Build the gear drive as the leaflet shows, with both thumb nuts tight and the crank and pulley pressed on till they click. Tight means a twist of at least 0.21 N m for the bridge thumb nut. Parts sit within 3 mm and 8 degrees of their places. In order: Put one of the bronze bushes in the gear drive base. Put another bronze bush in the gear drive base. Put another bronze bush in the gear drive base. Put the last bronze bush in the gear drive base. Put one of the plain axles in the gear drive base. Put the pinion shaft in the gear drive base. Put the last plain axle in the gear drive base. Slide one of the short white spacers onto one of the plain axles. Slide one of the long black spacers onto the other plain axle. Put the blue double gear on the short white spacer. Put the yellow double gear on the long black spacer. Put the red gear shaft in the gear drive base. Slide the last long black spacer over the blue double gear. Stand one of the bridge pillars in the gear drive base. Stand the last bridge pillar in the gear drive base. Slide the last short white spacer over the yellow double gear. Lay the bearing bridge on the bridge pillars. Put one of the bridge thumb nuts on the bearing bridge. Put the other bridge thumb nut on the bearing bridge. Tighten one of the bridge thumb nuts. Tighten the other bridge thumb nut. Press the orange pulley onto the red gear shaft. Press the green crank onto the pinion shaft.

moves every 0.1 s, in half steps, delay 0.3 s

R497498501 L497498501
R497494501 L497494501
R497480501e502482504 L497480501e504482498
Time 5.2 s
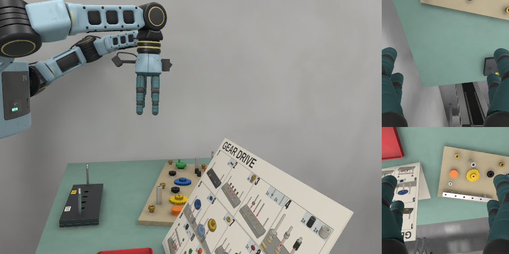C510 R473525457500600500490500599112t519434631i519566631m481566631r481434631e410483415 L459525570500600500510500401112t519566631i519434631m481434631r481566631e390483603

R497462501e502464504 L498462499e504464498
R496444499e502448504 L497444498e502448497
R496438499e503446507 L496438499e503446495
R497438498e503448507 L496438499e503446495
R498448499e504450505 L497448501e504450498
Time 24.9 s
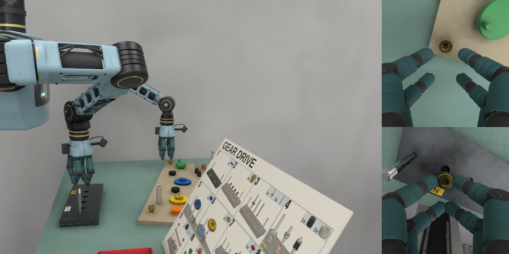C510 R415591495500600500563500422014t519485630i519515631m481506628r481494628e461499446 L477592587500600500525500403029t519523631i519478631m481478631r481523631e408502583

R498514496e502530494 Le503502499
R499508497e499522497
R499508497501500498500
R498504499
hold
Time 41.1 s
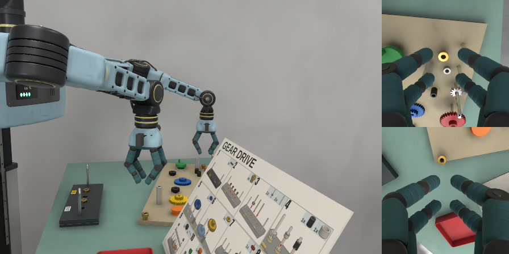C510 R473571452500600500597500476012t518486631i519514631m481514631r481487631e434498387 L518584580500600499600500501029t519522631i519477631m481478631r481522631e445505577

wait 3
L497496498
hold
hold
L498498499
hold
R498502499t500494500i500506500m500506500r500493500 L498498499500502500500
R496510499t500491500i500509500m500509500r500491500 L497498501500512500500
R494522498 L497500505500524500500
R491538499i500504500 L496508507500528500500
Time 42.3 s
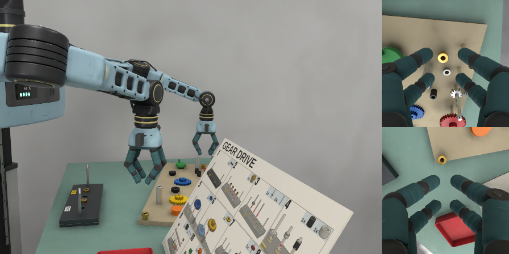C510 R473571452500600500597500476012t518486631i519514631m481514631r481487631e434498387 L518585580500600500600500501029t519522631i519477631m481478631r481522631e445505577

R491550499 L496518507500524500500
R493556500 L498532503500514500500
R494556498 L497544501
R494556498 L498552499500502500500
R494556498 L497552498t500494499i500505500m500504500r500496500
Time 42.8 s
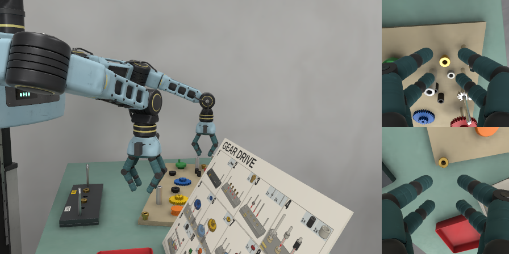C510 R472578452500600500597500476029t518477631i519522631m481522631r481478631e435501388 L518587582500600500599500486029t519522631i519477631m481478631r481522631e446506577

R494548498 L497538498
R494538498 L497522498t500495500m500504500r500496500
R496522499 Lt500496500i500505500m500504500r500496500
Lm500504500r500496500
R498502499 Lt500499500i500502500m500502500r500499500
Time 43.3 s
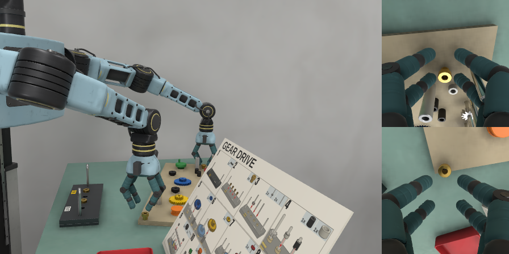C510 R471590452500600500597500476029t518477631i519522631m481523631r481478631e435507389 L518597582499600499599501484020t519517631i519481631m481481631r481519631e449510573

Lt500497499i500506498m500506498r500494498
Lt500493497i500511495m500512495r500488495
Lt500491496i500514494m500515494r500485494
hold
Lt500497499i500505498
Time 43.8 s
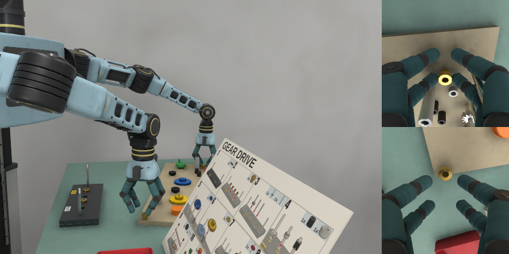C510 R471592452500600500597500476029t518477631i519522631m481523631r481478631e435509390 L518598582500600500599500484012t519514631i519486631m481483631r481516631e449511573

L496492499t500503501i500495502m500505498r500495498
L496486499t500505502i500492503m500502499r500498499
L497470498
L497454498t500499500i500501499m500508497r500492497
L497430498t500494498i500510496m500515495r500486495
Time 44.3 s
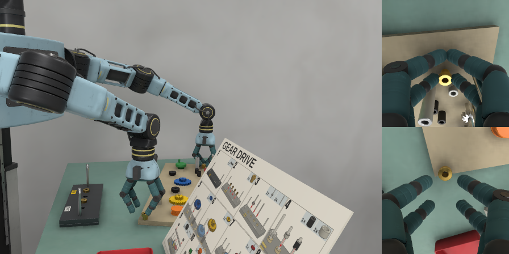C510 R471592452500600500597500476029t518477631i519522631m481523631r481478631e435509390 L518598582500600500599500484000t519509628i519493628m481484630r481515630e449511573

L494414494t500494497m500515494r500485494
L476412472500506500500t500496498
L453422444500510500500t500501500i500499500m500510496r500490496
L425444411500516500500t500505502i500492503m500502499r500498499
L407464387499520502500
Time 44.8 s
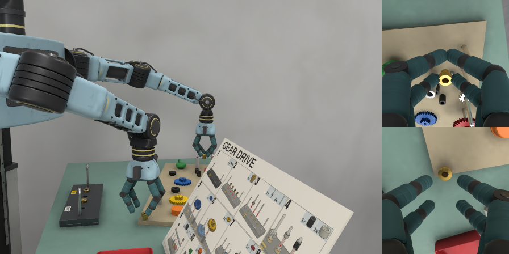C510 R471592452500600500597500476029t518477631i519522631m481523631r481478631e435509390 L518587581500600500599500484000t519508628i519495627m481485630r481515630e446506576

L398482373499524502500t500502501i500497502m500505499r500495499
L395490369499526502500t500496499i500506498m500511496r500488496
L395496366498526503500t500493497i500510495m500515494r500485494
L394498368498524503500
L392500367498524503500i500505498
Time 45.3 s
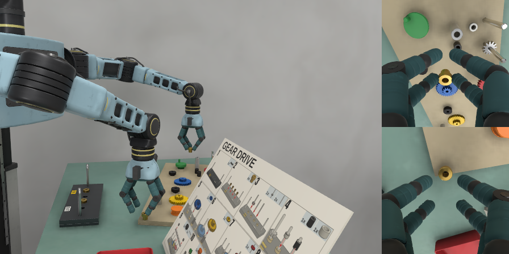C510 R471592452500600500597500476029t518477631i519522631m481523631r481478631e435509390 L502576561501600501596499471006t519512630i519489629m481484630r481516630e432502586

L392502367498524503500t500504501i500495502m500505498r500495498
L392504367498526503500t500505502i500492503m500502499r500498499
Re502500501 L392506367498526503500e550500476
L394508368499526502500t500499500i500501499m500508497r500492497e568498464
L394510368499524502500t500494498i500510496m500514495r500486495e586496447
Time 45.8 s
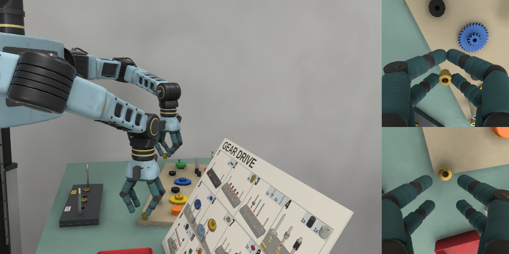C510 R471592452500600500597500476029t518477631i519522631m481523631r481478631e435509390 L480576533501600501589499454000t519509628i519493628m481484630r481515630e428503588

L394512368499524502500m500515495
L392516367498524503500m500514495r500486495
L394520368498526503500t500501500i500500501m500510496r500490496
L393524370498526503500t500505502i500492503m500502499r500498499
L393530370499524502500e595538337
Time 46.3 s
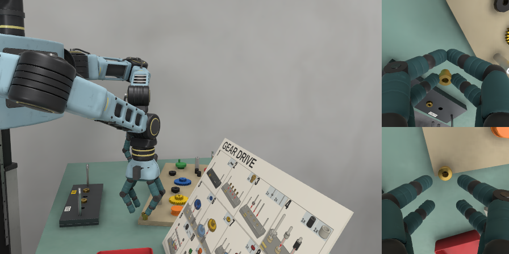C510 R471592452500600500597500476029t518477631i519522631m481523631r481478631e435509390 L458578504501600501579500438000t519508628i519495627m481485630r481515630e443503579

L396538375497524501500t500499500i500499500m500508497r500492497e573542327
L412546395497520501500t500494497i500509496m500514494r500486494e544550349
L433550421496514502500r500485495e520546388
L460538456r500486495e504536437
R497498501 L479520481497504501500t500500501i500501500m500510497r500490497
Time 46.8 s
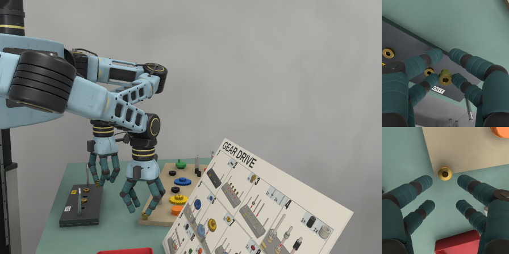C510 R471592452500600500597500476029t518477631i519522631m481523631r481478631e435508390 L436584477501600501566500425004t519510629i519490629m481485630r481515630e465509547

Lt500505503i500492503m500502500r500498500
Lt500505502r500498499
Lt500505502i500493504m500502501r500499501
Li500496502r500498500
Lm500503500r500497500
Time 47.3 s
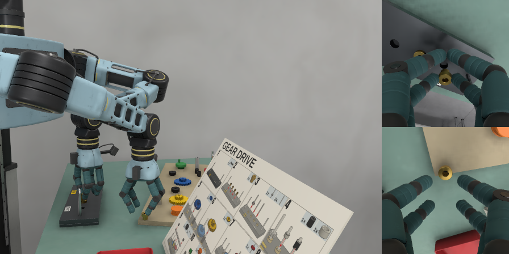C510 R471592452500600500597500476029t518477631i519522631m481522631r481478631e435508390 L430590470500600500563500422000t519509629i519493628m481484630r481515631e468515532

hold
L497500501m500504499
Lr500496499
Lm500505499
Lr500495499
